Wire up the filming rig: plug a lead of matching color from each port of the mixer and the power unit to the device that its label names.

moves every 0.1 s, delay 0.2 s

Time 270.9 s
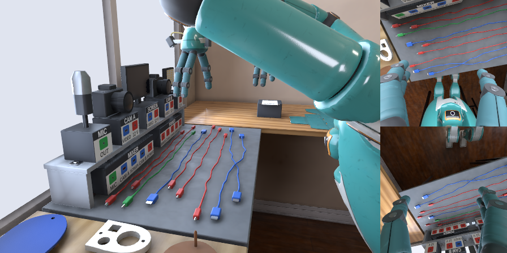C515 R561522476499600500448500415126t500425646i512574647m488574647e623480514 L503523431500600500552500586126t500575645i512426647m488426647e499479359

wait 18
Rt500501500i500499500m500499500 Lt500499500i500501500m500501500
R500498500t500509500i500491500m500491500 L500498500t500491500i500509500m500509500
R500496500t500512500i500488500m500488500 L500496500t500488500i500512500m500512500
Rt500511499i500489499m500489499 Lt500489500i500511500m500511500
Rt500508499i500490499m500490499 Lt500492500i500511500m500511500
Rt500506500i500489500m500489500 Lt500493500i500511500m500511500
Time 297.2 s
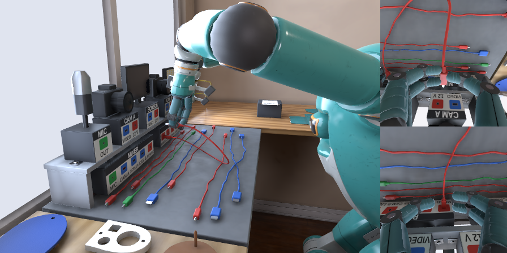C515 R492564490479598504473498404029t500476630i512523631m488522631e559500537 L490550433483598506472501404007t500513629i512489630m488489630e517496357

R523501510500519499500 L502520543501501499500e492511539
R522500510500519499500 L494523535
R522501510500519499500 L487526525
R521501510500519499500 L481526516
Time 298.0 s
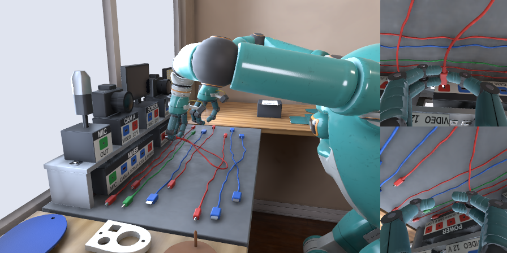C515 R513563498486598513427499431029t500476630i512522630m488522631e569496546 L485569460485599507471502404007t500513629i512489630m488489630e511506384

R521501510500519499500 L491512502
R522501510500519499500 L495506501
R522501511500519500500
R522502511500519500500
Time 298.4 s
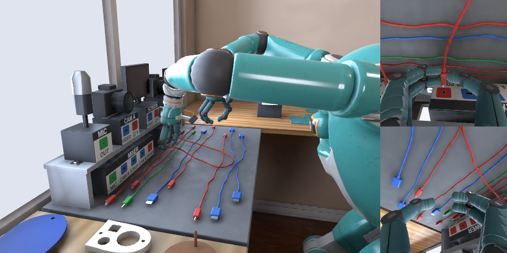C515 R523564502490598517411499455029t500476630i512522630m488522631e573494550 L480576462484598507471502404007t500513629i512489630m488489630e511511387

R522503511500519499500
R523505511500519499500 L500500500
R524507511500519499500
R525509511500519499500e515500510
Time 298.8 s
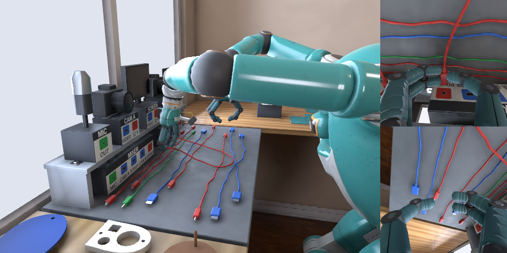C515 R532565507496598519402499482029t500476630i512522630m488522631e579493554 L479577462484598507471502404007t500513629i512489630m488489630e510511387

R524510511500519500500e515500509
R522509511500517500500
R520508509500515500500
R515506507500511499500
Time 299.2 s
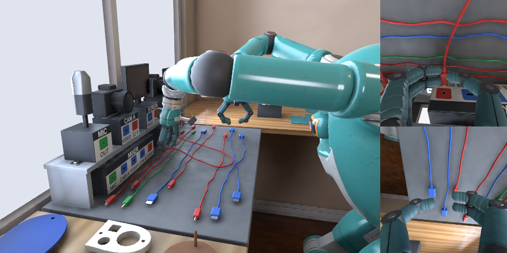C515 R544569512502598519401499514029t500476630i512522630m488522631e587494559 L479577462484598507471502404007t500513629i512489630m488489630e511511387

R509504504500507499500
R504502502
R501500501500501500500
R500500500
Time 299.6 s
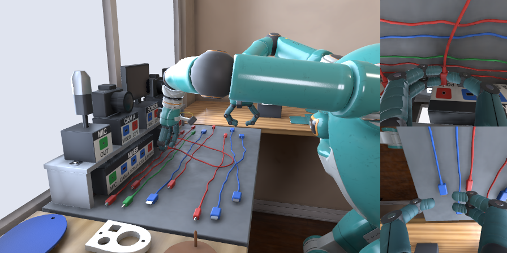C515 R550571514505598518404500527029t500476630i512522630m488522631e590495561 L479577462484598507471502404007t500513629i512489630m488489630e510511387

hold
L499500500
L494501502
L489501503
L488501502
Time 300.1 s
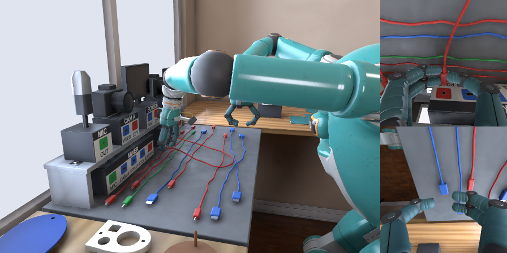C515 R550571514505598518404500528029t500476630i512522630m488522631e590495561 L479577462484598507471502404007t500513629i512489630m488489630e510511387

L489501502500499501500
L491500502
L493500502
L494500502
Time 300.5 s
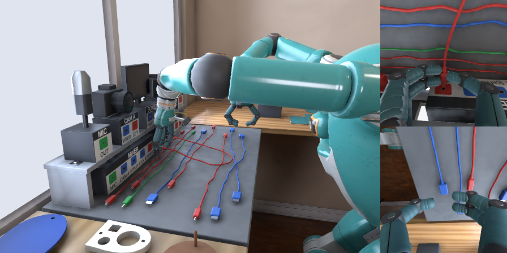C515 R550571514505598518404500528029t500476630i512522630m488522631e590495561 L474577463484598507471502404007t500513629i512489630m488489630e511512390

L493500502
L492501502
L491501502t500480486m500517490
L490501502
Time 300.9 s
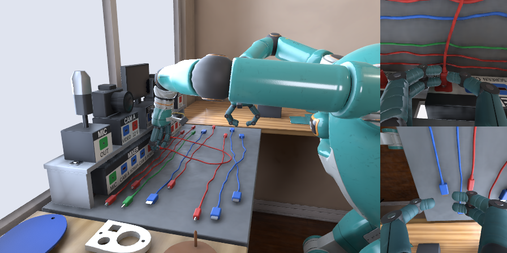C515 R550571514505598518404500528029t500476630i512522630m488522631e590495561 L472577464484598507471502404007t500513629i512489630m488489630e511513392

L489501502
Lt500479484i500517490m500517489e501498504
hold
L496501501
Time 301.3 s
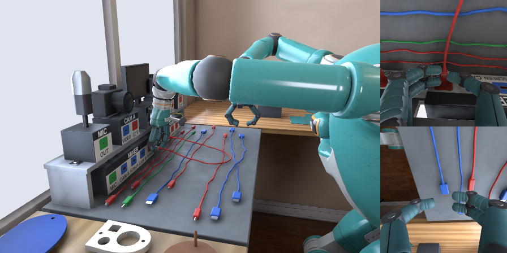C515 R551571514505598518404500528029t500476630i512522630m488522631e590495561 L471577464483598507471502404007t500513629i512489630m488489630e511514393

L498500500
hold
hold
hold
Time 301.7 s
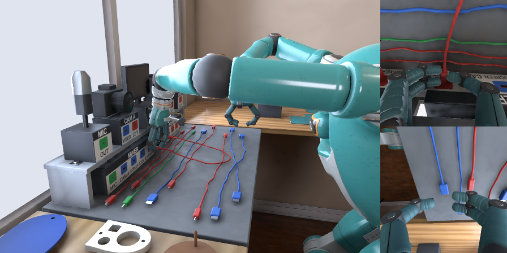C515 R550571514505598518404500528029t500476630i512522630m488522631e590495561 L471577464483598507471502404007t500513629i512489630m488489630e511513393

L499500500t500489493i500509496m500510495
Lt500500499i500501500m500501500
Lt500502500i500499500m500499500
Lt500503500i500497500m500497500
Lt500503500i500496500m500496500
Lt500507500i500491500m500491500
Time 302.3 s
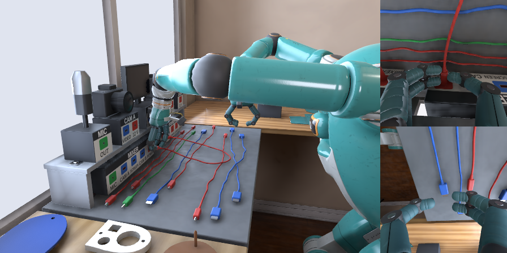C515 R550571514505598518404500528029t500476630i512522630m488522631e590495561 L471577464483598507471502404010t500515629i512488630m488488631e511513393

Lt500507500i500491500
L501499500i500494500
L504493499
L507487498
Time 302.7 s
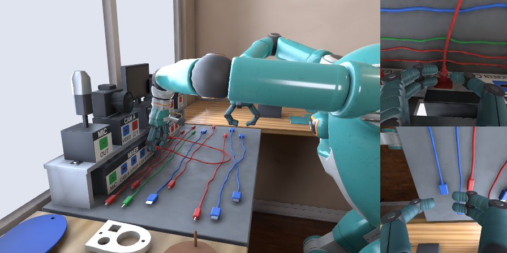C515 R550571514505598518404500528029t500476630i512522630m488522631e590495561 L470577464483598507471502404023t500521629i512481630m488481631e511513393

L513481496
L519478495
L527477492500499500500
Re500500500 L533480487500497500500e502481478
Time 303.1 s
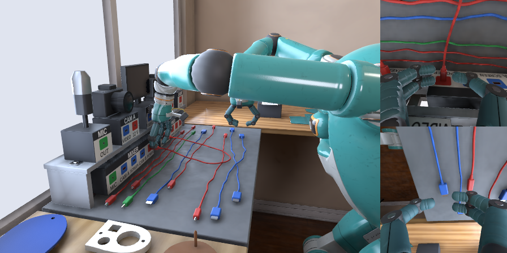C515 R550571514505598518404500528029t500476630i512522630m488522631e590495561 L474572463483598507472502404028t500523629i512478630m488478631e511510390

L528486479500491500500e503482474
L520493471500485499500
L514498468499482499500
L512500469499481499500
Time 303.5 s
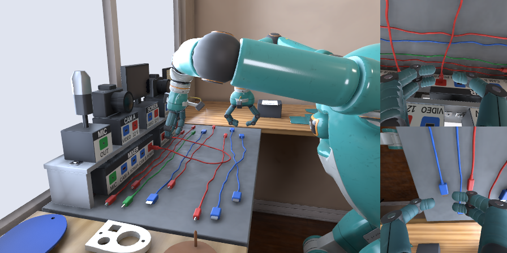C515 R550571514505598518404500528029t500476630i512522630m488522631e590495561 L486564457482598506478502403028t500523629i512478630m488478631e512502381

L511501469500481499500
L511501469500481499500
L511501469499481499500
L511500469499482500500e507492478
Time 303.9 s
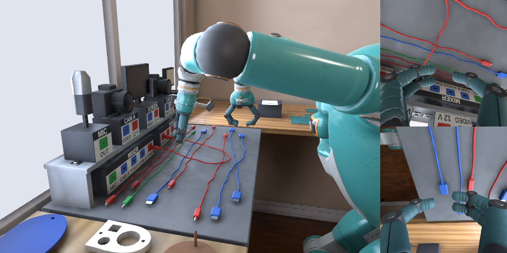C515 R550571514505598518404500528029t500476630i512522630m488522631e590495561 L491564443482598501505502400028t500523629i512478630m488478631e513500369

L511500469499482500500
L511500469500481499500
L511501469500481499500
L511501469499481500500
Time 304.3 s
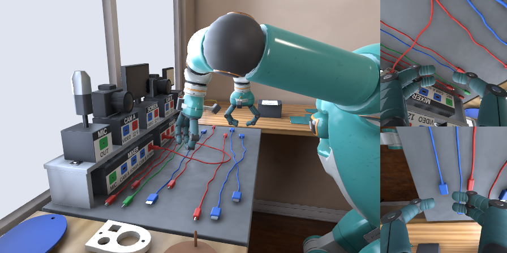C515 R550571514505598518404500528029t500476630i512522630m488522631e590495561 L496564429482598495532501405028t500523629i512478630m488478631e515498359

L511500469499481500500
L510500468500481499500
L510502468500482499500
L511504468499482500500
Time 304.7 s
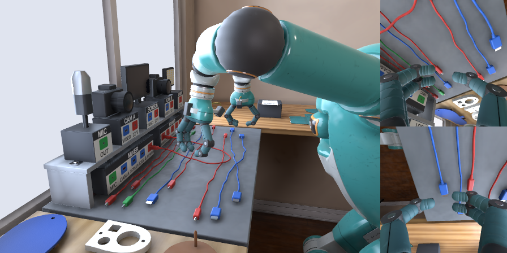C515 R550571514505598518404500528029t500476630i512522630m488522631e590495561 L501564416484598490558501418028t500523629i512478630m488478631e519497349

L512506467499481500500
L512508466499481500500
L512510466500482499500
L511511466500482499500e519501477
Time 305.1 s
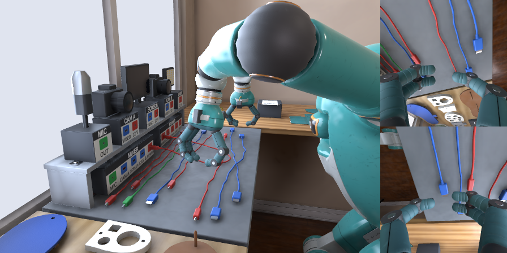C515 R550571514505598518404500528029t500476630i512522630m488522631e590495561 L506566402488598486578501438028t500523629i512478630m488478631e525498337

L510511469499483500500
L509509473499485500500
L508507480500489500500
L505504487500493500500
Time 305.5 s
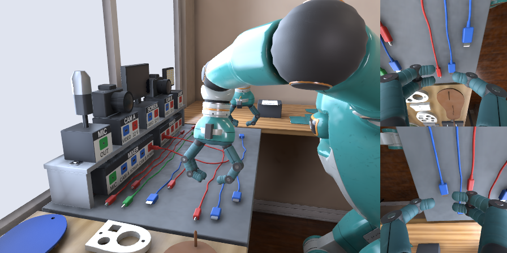C515 R550571514505598518404500528029t500476630i512522630m488522631e590495561 L510570387492598483592500461028t500523629i512478630m488478631e533499327

L502502494
L500501498
hold
hold
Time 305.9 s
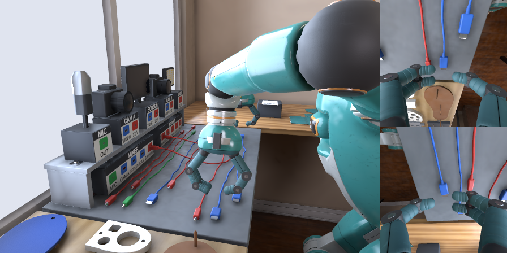C515 R550571514505598518404500528029t500476630i512522630m488522631e590495561 L513572381495598482596500472028t500523629i512478630m488478631e537499322

R500505500500497500500 L501510501500499500500
R500511500500494500500 L502520501
R500515500500492500500 L502523501
R500516500500491500500 L501520501
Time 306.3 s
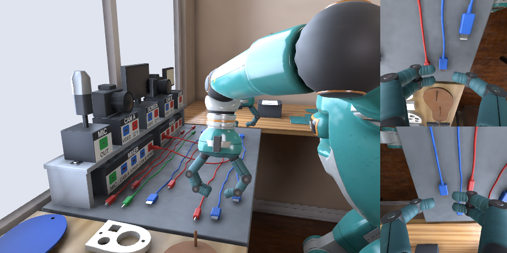C515 R550573514505598518403500525029t500476630i512522630m488522631e590495561 L513575381495598482596500473028t500523629i512478630m488478631e537500322

R501515500500493500500 L501515500
R501514500 L501511500
R500512500500499500500 L503506499
R500510500 L505502498500499500500
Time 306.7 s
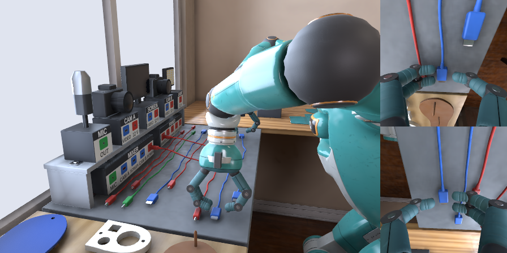C515 R550579514503598519401500515029t500476630i512522630m488522631e589498561 L514583381495598482596500473028t500523629i512478630m488478631e535503324

R500508500 L507500498
R500507500 L506500499
L503500499
hold
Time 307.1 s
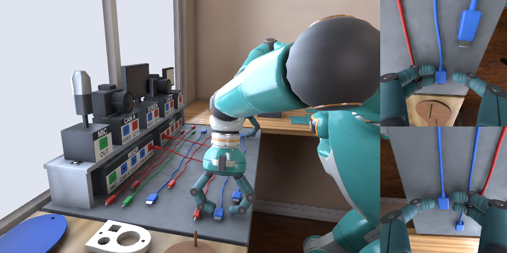C515 R550583514503598519401500514029t500476630i512522630m488522631e587501561 L516584381495598482596500473028t500523629i512478630m488478631e535503323

Ri500501501 L499501500
L498502501
L498503501
L498502501
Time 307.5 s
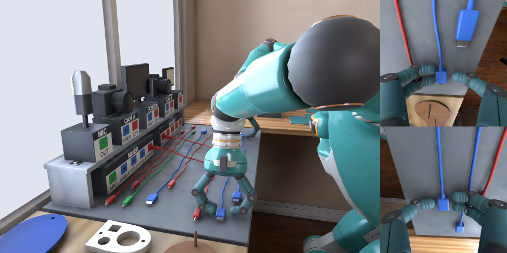C515 R550584514503598519401500514029t500476630i512522630m488522631e587501561 L516584381495598482596500473028t500523629i512478630m488478631e535503323

Ri500501501 L498502500m500499500
hold
Lm500498501
Ri500501502 Lm500497501
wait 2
Rt500505500i500495501m500494500 L499501500500496499500t500495500i500504500m500503501
Ri500495500 L499501499500493499500
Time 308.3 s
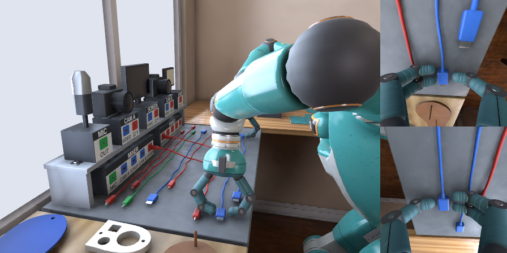C515 R550584514503598519401500514029t500476630i512522631m488522631e587501561 L515585381494598482596501473028t500523629i512478630m488480630e535504323

R500501501t500505500i500495500 Lt500495500i500504500m500504500
Rt500503500i500495500m500494500 Lt500497500i500504500m500504500
Ri500495500m500494499 L500501500500499500500t500497500i500504500m500504500
Rt500498499i500495500m500499499 Lt500502500i500504501m500499501
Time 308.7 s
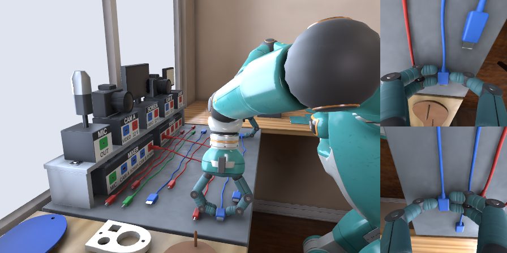C515 R550584515503598519401500514019t500481630i512517630m488517631e587501561 L515585381496598481598500479019t500518629i512482630m488483630e535504323

Rt500507495i500495497m500494496 Lt500498498i500502499m500502499
Rt500516489i500489493m500488492 Lt500489493i500508496m500509495
Rt500522485i500485490m500483489 Lt500481488i500514492m500516491
R500499500t500517489i500487492m500486492 L500499500t500480487i500516491m500517491
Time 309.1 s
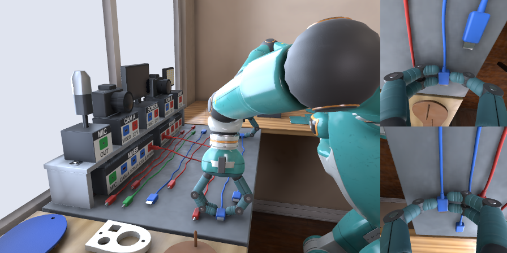C515 R550584515503598519401500514015t500482629i512514630m488514630e587501561 L515585381496598481598500480017t500518629i512485630m488484630e535504323

R500493500t500518489i500485491m500484492 L500493500t500479487i500517491m500517491
R500487500t500519489i500484491 L500487500t500479486i500518490m500518490
R500483500t500519488e505489499 L500483500
R500483500 L500483500e504491500
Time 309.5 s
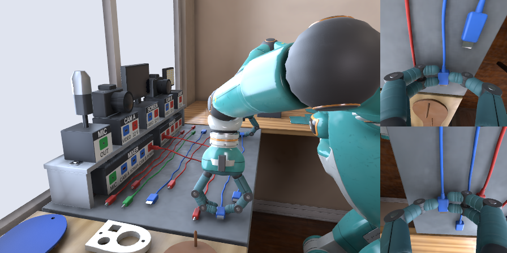C515 R550582515503598519401500514014t500483629i512514630m488514630e588501562 L515583381496598481598500480014t500516629i512485630m488485630e535503323

R500489499t500520487i500483489m500482490 L500489500
R500496500i500482489 L500495500
hold
Rt500521486
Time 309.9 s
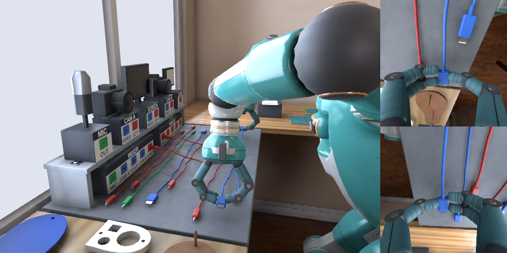C515 R550577514503598519401500514014t500483629i512514630m488514630e589497561 L515577381496598481598500480014t500516629i512485630m488485630e537500322

hold
R500498500 L500498500
R500488499 L500488501
R499476499 L500475501
R499462498 L501460502
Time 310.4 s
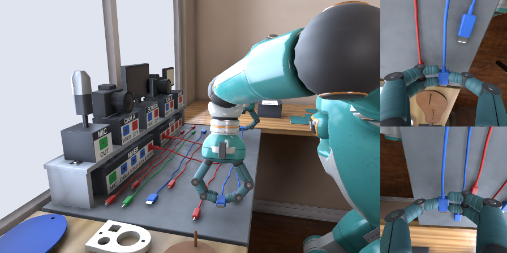C515 R550576514503598519401500514014t500483629i512514630m488514631e589497561 L515576380496598481598500480014t500516629i512485630m488485630e537500322

R498454497500499500500 L501451504500501499500
R494459495500494500500 L498457509500507499500
R491471492500488500500i500481488m500481489 L495470514500514500500
R488484490500485500500 L494484517500518500500
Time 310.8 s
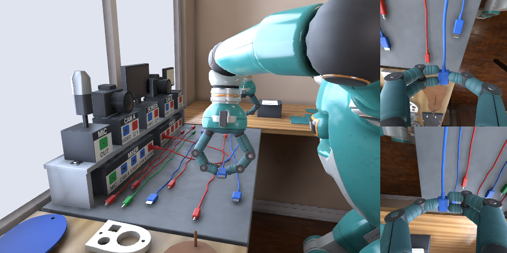C515 R550559513502598519401500513014t500483629i512514630m488514631e593492561 L515559382496598482598500478014t500516629i512485630m488485630e539497322

R487492491500484500500e490494492 L493492518500519500500
R487496491500483500500 L493496518500519500500
R488496491500483500500 L493496518500519500500
R488496491500484500500 L493496517500519500500
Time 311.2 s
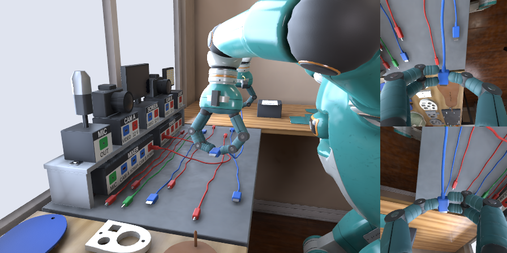C515 R544552509498598519400500490014t500483629i512514630m488514631e590488558 L513552389491598483588500453014t500516629i512485630m488485630e536494326

R488496491500484500500 L493496517500519501500e493495511
R488496490500484500500 L494496517500519501500
R488496490500484500500 L494495517500519500500
R488496491500483500500 L493495518501520500500
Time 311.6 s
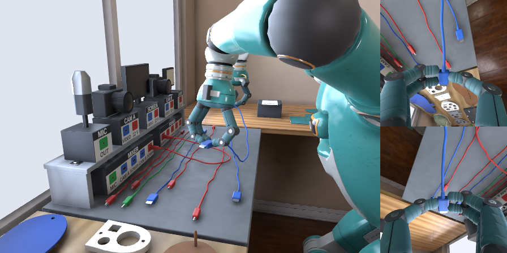C515 R539551505494598518406500466014t500483629i512514630m488514631e586488556 L510551397486598486572500430014t500516629i512485630m488485630e532493331

R488496491499483500500 L493496517501520500500
R487495491499484500500e494498495 L493496517500519500500
R487496491500484501500e494497494 L493496517500519500500
R488496491500483501500 L493496517500519500500
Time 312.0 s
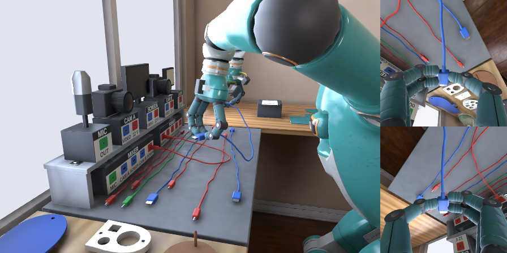C515 R534549501490598516417500444014t500483629i512514630m488514631e582488554 L507549404483598492548501412014t500516629i512485630m488485630e529492335

R488496491500483500500 L493496517500519501500i500519488m500518490
R487496491500484500500 L492497518500519501500
R486496491500484500500 L490500518500519500500e494498511
R482497492500484500500 L485506519500520500500e492502512
